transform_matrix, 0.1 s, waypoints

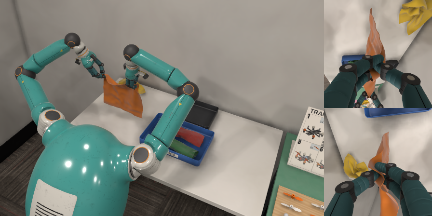R 472 25 266, 30 13 -95, -95 5 -29, 0, tips 0 -4 146, 12 2 146, -12 4 148. L 465 200 271, 30 -43 -85, 95 14 27, 0, tips 0 1 144, 12 2 145, -12 -3 147. Base. Camera -632 -590 1163, 71 29 -64, 42 -91 5
right matrix: -0.012 -0.955 0.297 0.472 -0.990 0.053 0.130 0.025 -0.140 -0.293 -0.946 0.266; gripper: 0.000; thumb: 0.000 -0.004 0.146; index: 0.012 0.002 0.146; middle: -0.012 0.004 0.148
left matrix: -0.002 0.953 0.304 0.465 0.892 0.139 -0.430 0.200 -0.452 0.270 -0.850 0.271; gripper: 0.000; thumb: 0.000 0.001 0.144; index: 0.012 0.002 0.145; middle: -0.012 -0.003 0.147
base: 0.000 0.000 0.000

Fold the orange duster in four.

right matrix: -0.014 -0.960 0.281 0.455 -0.996 0.038 0.081 0.024 -0.089 -0.279 -0.956 0.256; thumb: 0.000 0.023 0.128; index: 0.012 -0.018 0.135; middle: -0.012 -0.018 0.134
left matrix: -0.005 0.958 0.286 0.447 0.908 0.124 -0.401 0.203 -0.420 0.258 -0.870 0.267; thumb: 0.000 -0.021 0.129; index: 0.012 0.019 0.136; middle: -0.012 0.018 0.135
base: 0.000 -0.001 0.000
